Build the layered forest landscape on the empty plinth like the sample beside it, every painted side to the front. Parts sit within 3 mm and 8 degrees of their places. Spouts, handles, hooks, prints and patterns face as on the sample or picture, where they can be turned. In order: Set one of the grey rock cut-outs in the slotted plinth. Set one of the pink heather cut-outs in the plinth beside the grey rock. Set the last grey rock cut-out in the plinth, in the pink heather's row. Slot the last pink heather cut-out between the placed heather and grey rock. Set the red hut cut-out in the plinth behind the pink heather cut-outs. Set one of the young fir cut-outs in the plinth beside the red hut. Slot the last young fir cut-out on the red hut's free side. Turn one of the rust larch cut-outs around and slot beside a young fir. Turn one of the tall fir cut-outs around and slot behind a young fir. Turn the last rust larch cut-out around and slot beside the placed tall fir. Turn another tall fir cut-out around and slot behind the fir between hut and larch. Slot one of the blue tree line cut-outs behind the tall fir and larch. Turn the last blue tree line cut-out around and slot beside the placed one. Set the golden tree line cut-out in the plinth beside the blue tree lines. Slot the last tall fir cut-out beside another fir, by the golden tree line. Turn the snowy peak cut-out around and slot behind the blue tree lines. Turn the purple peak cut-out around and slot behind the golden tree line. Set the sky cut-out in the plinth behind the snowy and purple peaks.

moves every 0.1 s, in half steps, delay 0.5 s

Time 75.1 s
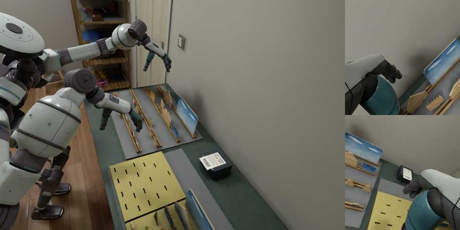C538 R460651408500600500599500514119t521486652i530630654m506630655e389653315 L489649543500600500401500485119t522514652i530370654m506370654e392650613

hold
R500496500 L500496500
R500486500e506498505 L500486500e508508491
R500474500e506490506 L498472501e512506484
R500462500e504480507 L498462501e511496482
R497454499e504470507 L498452501e509482482
R498444501e509468510 L499444498e512476479
R498442501499500498500e510464512 L499442498e511472480
R500448500e504462507 L501450497e506468486
R500454500e502464506 L500456500502500499500e503470489
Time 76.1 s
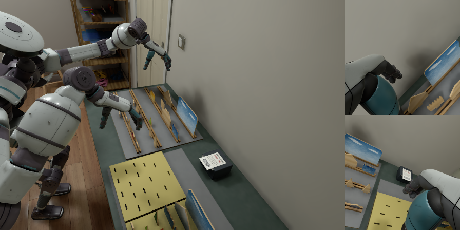C538 R460648408500600500599500514119t521486652i530630654m506630655e390652316 L489646543500600500401500485119t522514652i530370654m506370654e394651611

R500456500e501462504 L499454503e501468489
R500454500e499458504 L500450500e501466489
R500450500e499456504 L500450500e503462489
R500450500e501456504 L499450498e503462489
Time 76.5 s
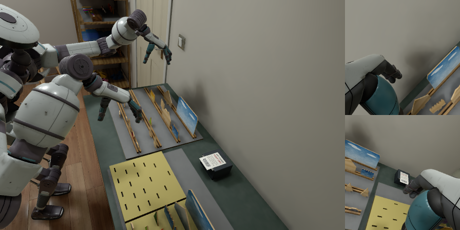C538 R459637408500600500599500514119t521486652i530630654m506630655e391646318 L488635543500600500401500485119t522514652i530370654m506370654e396646607

R500458500e499460503 L500458500e500468492
R500460500e496462501 L500460500e500470492
R500458500e497462503 L500458500e499468490
R500452500e497456503 L500454500499500498500e499464490
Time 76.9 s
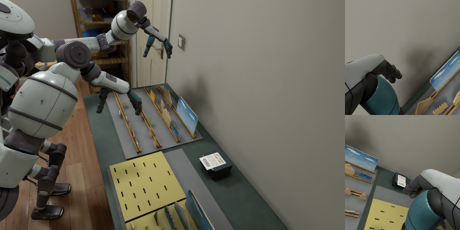C538 R459627408501600500599499514119t521486652i530630654m506630655e392638319 L488626543501600500401501485119t522514652i530370654m506370654e396639605

R500456500e494456502 L500456500e497464490
R500456500e494456502 L500456500500500500500e498464488
R500458500e492458500 L500458500e498464486
R500460500e490456501 L502460499e495466485
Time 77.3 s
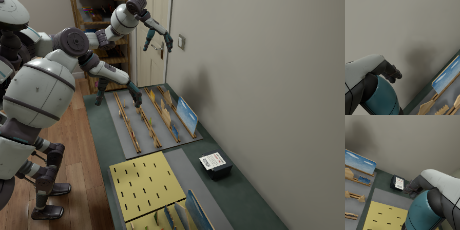C538 R459618408501600499599499514119t521486652i530630654m506630655e392629319 L488616543501600500401501485119t522514652i530370654m506370654e397632602

R500468500e485454498 L502470499e491470486
R503480501e487466498 L502482499e493482485
R503496501501500502500e493484498 L503498501501500502500e500502485
R503504501 L503508501
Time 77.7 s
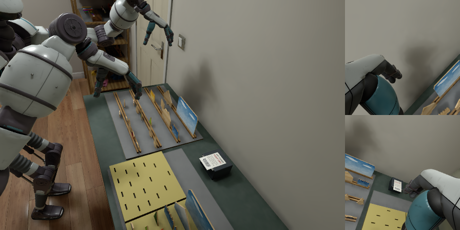C538 R459609408501600499599499514119t521486652i530630654m506630655e391620320 L488607543501600500401501485119t522514652i530370654m506370654e396625600

hold
hold
hold
hold
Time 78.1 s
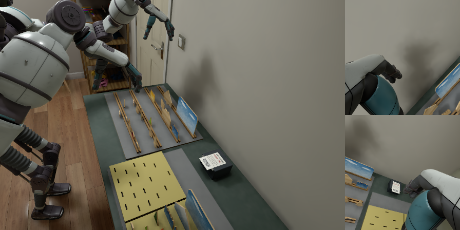C538 R460602408501600499599499514119t521486652i530630654m506630655e389612320 L489600543501600500401501485119t522514652i530370654m506370654e395619597

hold
B500498500
B501494500
B501490499
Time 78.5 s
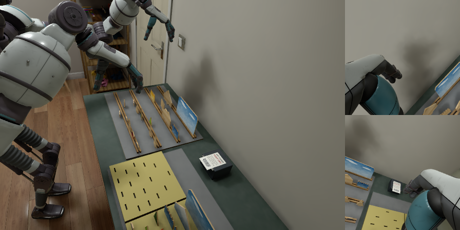C538 R460603408500600500599500514119t521486652i530630654m506630655e388612320 L489602543500600500401500485119t522514652i530370654m506370654e395621596

B501486499
B501482498
B502478498
B503475498
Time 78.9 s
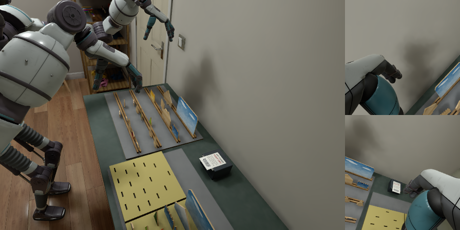C538 R460603408500600500599500514119t521486652i530630654m506630655e388611320 L489602543500600500401500485119t522514652i530370654m506370654e395620596

B503472498
B503469497
B503466497
B503464497
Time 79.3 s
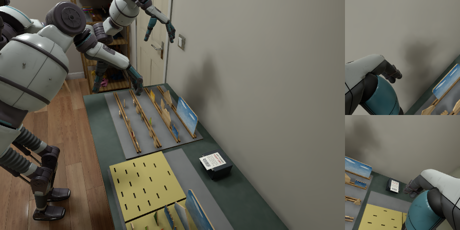C538 R461603402500600500599500514119t521486652i530630654m506630655e389611315 L490602538500600500401500486119t522514652i530370654m506370654e397620591

B503462497
B503461496
B504460497
B504459497
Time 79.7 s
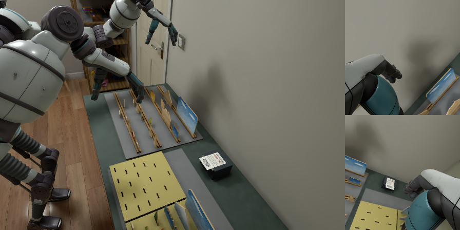C538 R463603391500600500599500513119t521486652i530630654m506630655e391611303 L494602526500600500401500486119t522514652i530370654m506370654e401620579

B504458497
B503458496
B503459496
B503460496
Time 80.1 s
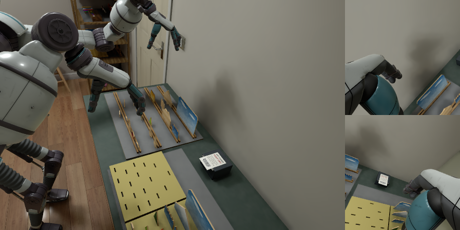C538 R466603376500600500599500513119t521486652i530630654m506630655e393611287 L497601511500600500401500487119t522514652i530370654m506370654e405620563

B504462497
B504463497
B503465497
B503467497
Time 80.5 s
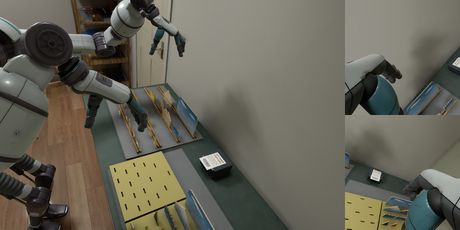C538 R469603356500600500599500511119t521486652i530630654m506630655e395611270 L502601491500600500401500488119t522514652i530370654m506370654e410620546

B503471498
R498498501 B502474498
B502477498
B502480498
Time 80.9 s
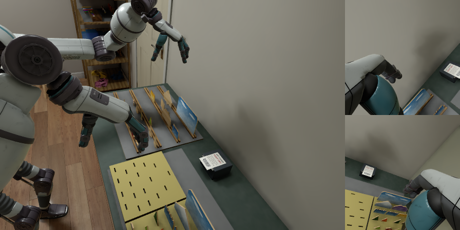C538 R472603339500600500599500510119t521486652i530630654m506630655e397611254 L506601473500600500401500489119t522514652i530370654m506370654e415620529

B502484499
B501488499
B500492499
B500496499
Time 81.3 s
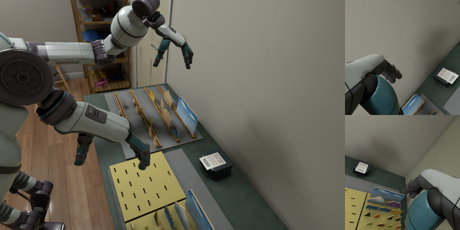C538 R474603325500600500600500510119t521486652i530630654m506630655e399611241 L509601459500600501401500490119t522514652i530370654m506370654e418620517

hold
hold
hold
hold
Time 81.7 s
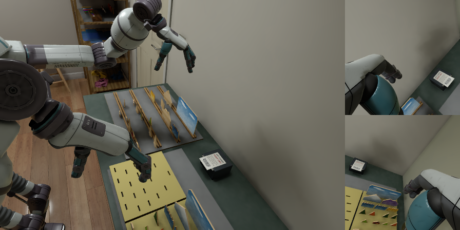C538 R475603318500600500600500509119t521486652i530630654m506630655e399611234 L511601452500600501400500490119t522514652i530370654m506370654e420620509

hold
hold
hold
hold
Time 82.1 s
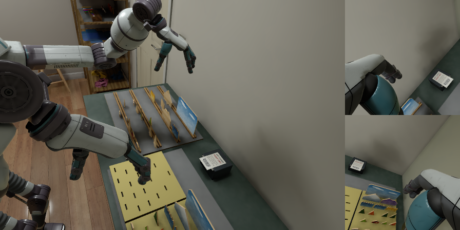C538 R475603317500600500600500509119t521486652i530630654m506630655e399611233 L511601451500600500400500490119t522514652i530370654m506370654e420620508

hold
Li499500500m500503500
Li497500500m500524497
Li494500500m501558479
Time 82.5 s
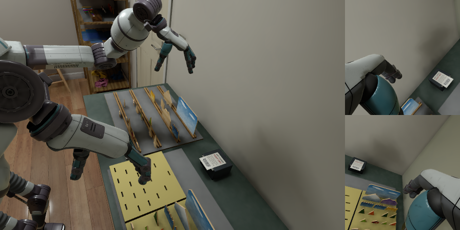C538 R475603317500600500600500509119t521486652i530630654m506630655e399611233 L511601451500600500400500490119t522514652i530370654m506370654e420620508

Li493500499m502567450
Lm502545446
Lm502516463
Lm501503486
Lm500501495
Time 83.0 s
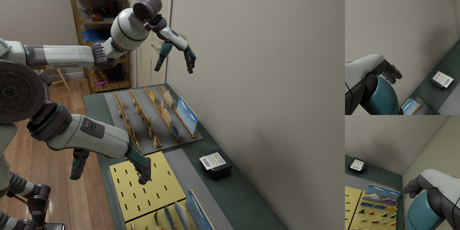C538 R475603317500600500600500509119t521486652i530630654m506630655e399611233 L511601451500600500400500490119t522514652i529370654m506378654e420620508

Rt500501500i500499500m500499500 Lt500499500i500501500
R501500502504504501500t500504501i500496501m500496500 L495502504502502499500t500496501i500505500m500500499
R503502503509510501500t500507501i500493501m500493500 L487504510504502501500t500493501i500507500e486492521
R509504510523526505500t500509501i500491501m500490500 L474508518507504502500t500491501i500506499e473482540
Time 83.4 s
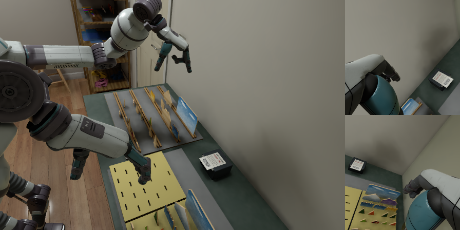C538 R475603317500600500600500509119t521486652i530630654m506630655e399611233 L511601451500600500400500490084t522514652i522374654m508445598e420620508

R518506517539544511500t500510500i500490500m500489500 L465510528509506501500t500490500i500506498e462474554
R526506523553562515500t500510500i500490500m500489500 L460514531509508503500t499490500i499507499e455474558
R532508521560572517500t500510500i500490500m500489500 L458516532509508503500t499490500i499508500e457482551
R537506518562578518500t500511500i500490500m500490500 L459512530509508503500t500489500i500510500e463492541
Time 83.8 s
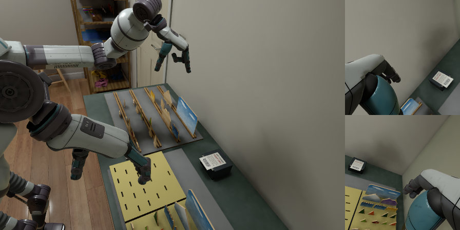C538 R475603317500600500600500509119t521487652i530628654m506630654e399611233 L511601451500600500400500490081t522513652i522378655m508446593e420620508

R539510511563578520500t500511500i500490500m500490500 L459516530509510503500t500489500i500511500
R541508504562580523500t500511500i500490500m500489500 L459514530509510503500t500489500i500511500
R540508500560580523500t500510500i500490500m500489500 L460514531509508503500t500489500i500510500
R541510496558582526500t500510500i500489500m500489500 L459514530509508503500t500490500i501510500e461492535
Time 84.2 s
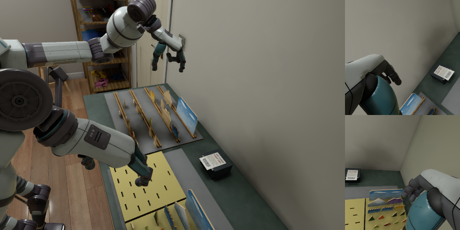C538 R478604321497597525598508481094t522501653i530615655m506616654e400614234 L504604456499600507400500495062t522500653i522389654m508446593e413616518

R539512490556582526500t500509500i500489500m500489500 L460514531509508503500t500490500i501511500e452476542
R537516484557582528500t500509500i500489500m500489500 L458514532511508503500t500491500i501511500e450476543
R535522479556582531500t500509500i500489500m500489500 L458514532511508503500t500491500i501510500
R532526475554582531500t500510500i500493500m500495500 L458516528509508503500t500490500i500505500
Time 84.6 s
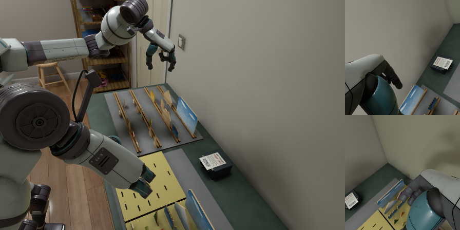C538 R486604325510577563573538443068t522514653i530602655m506602655e401619235 L496607462499599514400498501042t521486653i521402655m508446593e406616526

R530526474552584534500t500510500i500494500m500495500 L461514529509508503500t500497500i500501500
R525532471553584536500t500502499i500495499m500498499 L460514531509508503500t501493498i501509498m500500498
R520536471551584536500t500499500i500498500m500499500 L458514532509508503500t500499500i500502500m500500501
R514538471549584537500t500501500m500498500 L457514530509508503500t500497500m500500501
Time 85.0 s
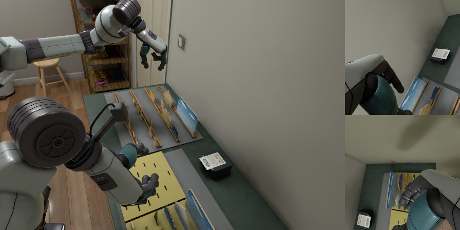C538 R496606324540552576526573437042t522525653i530588655m506588655e401624236 L487609469498598522400497506023t521474653i523415655m508446593e397612534

R510540472550584539500t500505499i500496499m500499500 L457516530511508503500t500498501m500500501
R504544474549584541500t499500500i500500499 L459516530511508503500t501494499i501506499m500500499
R499544477547584544500t500502500i500501500m500499500 L459516530511508503500t500501500i500499500
R494546481547584544500t500506499i500497499m500498499 L459514530509508503500t499500500m499500500
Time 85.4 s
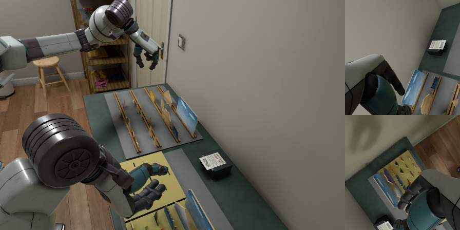C538 R503611318570538560477592469023t522536653i530579655m506580654e402629238 L479612475498596529401494512012t521466653i523422654m509446592e388613539

R491546484547584544500t502516496i500490497m500495498 L458514532510508505500t499501501m500500501
R486544490546584546500t500500501i500501500m500500501 L458514532509508503500
R484542495544584547500 L457514530511508503500
R483538499545584549500t499492502i500507502m500502501 L459516530511508503500
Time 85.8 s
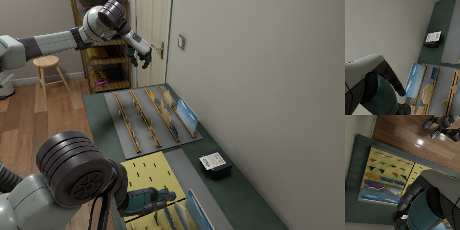C538 R506619311586543526451584523020t522537653i530576654m506579654e402634239 L470615482499593536402492517007t522462653i524424655m509446593e379613545

R484536503545584549500 L459516530509508503500
R483532507543584551500e500528513 L457516530509508503500e440484521
R485530513541584552500 L457514530509508503500e435482520
R488522516541578550500 L458514532511508503500
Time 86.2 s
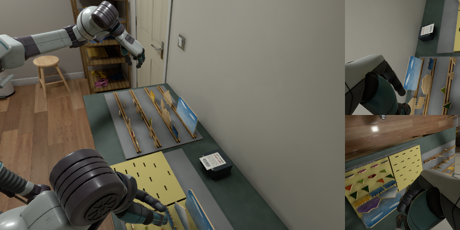C538 R504629306575566495459552575007t522546651i530571652m506576653e402639241 L462618489499590543403489522008t521462653i523422655m508446593e369612550

R490518516538572547500 L460516531511508503500
R493512513528554535500 L464514526509506503500
R496508508517534520500 L472510519505504503500
R499504504507516508500 L483506512503502501500
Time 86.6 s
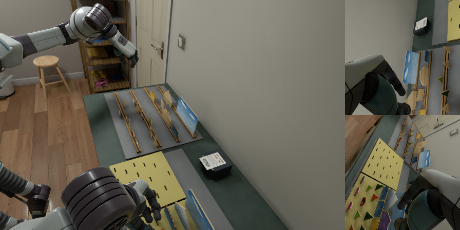C538 R499638306540590484501517598019t521538653i530578654m506578654e401644243 L453621495501587550405485527008t521462654i523422655m509446593e357610554

hold
L500500500
hold
hold
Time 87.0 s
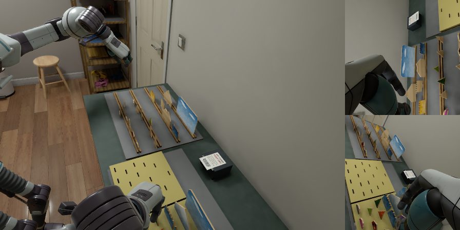C538 R495642310504600497546501589019t521538653i530578654m506578654e401648245 L445624501502583556407481531008t521462654i523422655m509446593e344607557

hold
Re493478483
Re487458471
R500498500e485448465
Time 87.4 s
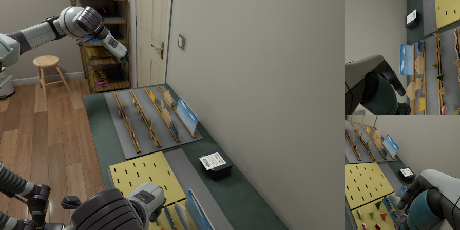C538 R495642310500600500553500585019t521538653i530578654m506578654e400649245 L443625503502582557407481532008t521462654i523422655m509446593e341606557

Re484450469
Re485450471
Re485450473
Re486454475
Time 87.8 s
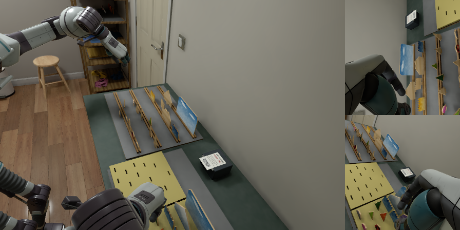C538 R495642310500600500552500585019t521538653i530578654m506578654e400647244 L443625503502582557407481531008t521462654i523422655m509446593e341606557

Re490456480
Re490456482
Re491458484
Re491460486
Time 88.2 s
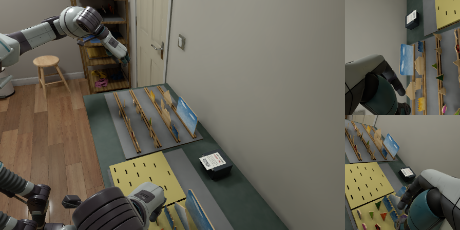C538 R495642310500600499552500585019t521538653i530578654m506578654e397637237 L443625503502582557407481531008t521462654i523422655m509446593e341606557

Re492460488
Re493464490
R500500500e493464490
Re495464491
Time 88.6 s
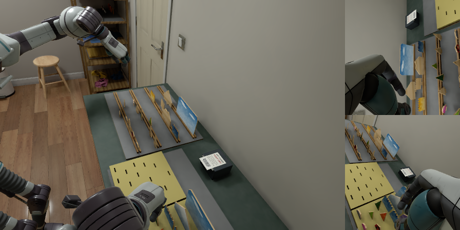C538 R495642310500600499552500585019t521538653i530578654m506578654e395628233 L443625503502582557407481531008t521462654i523422655m509446593e341606557

Re496466493
Re494470494
Re496468495
R498500501501498502500e496468495
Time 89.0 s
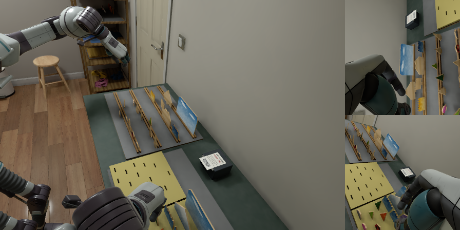C538 R495642310500600500553500585019t521538653i530578654m506578654e393620230 L443625503502582557407481531008t521462654i523422655m509446593e341606557

Re496470495
R500498500500500500500e497470497
Re494474495
Re497472499
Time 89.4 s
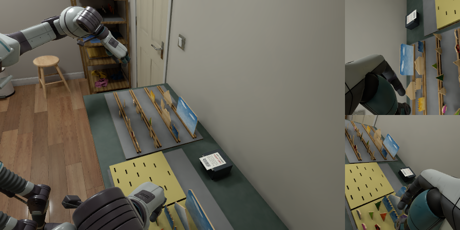C538 R495642310501600500553500585019t521538653i530578654m506578654e392613229 L443625503502582557407481531008t521462654i523422655m509446593e341606557

Re497474499
Re497472499
R500502500e500474500
Re497474499
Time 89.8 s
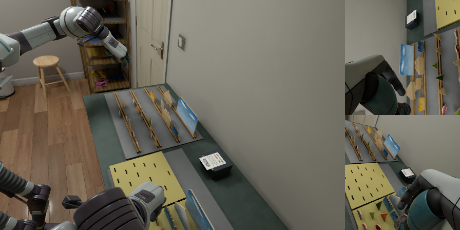C538 R495642310500600500552500585019t521538653i530578654m506578654e391607228 L443625503502582557407481531008t521462654i523422655m509446593e341607557

R503498501
R504506505501504504500e505488503 L500504500
R507510510503508510500e513490507 L503508495499498498500
R514520517503512516500e528488516 L511528482496492499500
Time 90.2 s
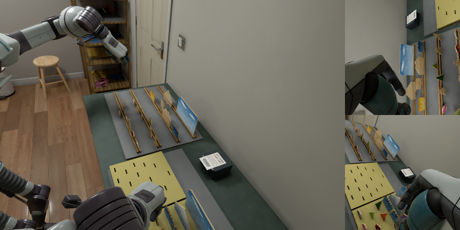C538 R495642310500600500552500585019t521538653i530578654m506578654e390602227 L443625503502582557407481531008t521462654i523422655m509446593e341606557

R517526522504514520500e533496519 L522546462491484497500
R520526525507516521500e539496524 L537570436486472494500
R520534523507516523500 L548590414482462491500
R520526523507516521500 L557596394479454486500
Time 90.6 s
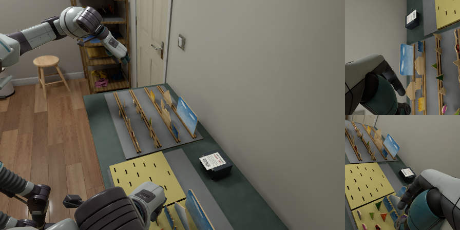C538 R495643311499600500553500585019t521538653i530578654m506578654e390598227 L443625503502582557407481531008t521462654i523422655m509446593e341607557

R517530522505516522500 L558600383478448482500
R517526522505516522500 L559600379479446479500e630594426
R518526524507516521500 L559600379481446479500e624596415
R516530524507516521500e532500523 L557600382482448476500e611598405
